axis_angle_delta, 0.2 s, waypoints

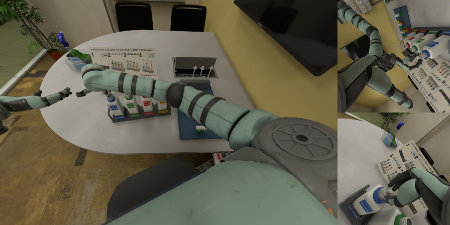R 579 82 213, 3 1 -100, 100 0 3, 20, tips 13 23 104, 20 56 106, 5 56 105. L 516 225 341, 87 -35 -34, 37 93 0, 81, tips 13 10 103, 18 -89 104, 3 -90 105. Base. Head -24 53. Camera 103 -28 651, 49 -25 -84, -40 -92 4

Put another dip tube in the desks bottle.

right position: 0.0 -0.2 0.3; gripper: 2.1; thumb: -0.1 0.0 0.0; index: 0.0 0.0 0.0; middle: 0.0 0.0 0.0
left rotation: 0.21 -0.98 -0.03 0.1; thumb: 0.0 0.0 0.0
base: 0.0 0.0 0.0
